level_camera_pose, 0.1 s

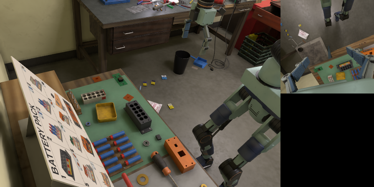R 294 511 916, 0 100 0, 38 0 -93, 138. Base. Camera 795, 7 67 74, 99 -11 0
R573628479500600500538500407138 B500500500

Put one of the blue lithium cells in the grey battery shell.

B508498503
